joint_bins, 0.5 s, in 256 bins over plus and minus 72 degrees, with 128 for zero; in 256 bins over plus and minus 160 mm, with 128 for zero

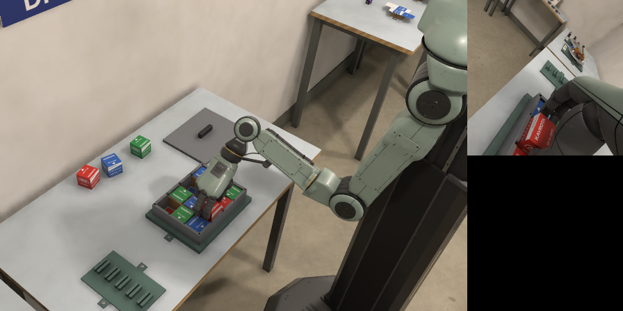R joints 67 7 104 38 -96 -76, 374 -361 80, 8 -12 -99, 96 28 4, 45, tips 20 23 148, 31 87 150, 8 87 150, -13 51 68. Torso joints 699. Base. Camera 987 362 1189, -50 -53 -69, -78 62 9

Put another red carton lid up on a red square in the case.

126 128 127 125 129 128 104 128 119 129 128 133 129 128 132 129 128 128 128 128 128 128 128
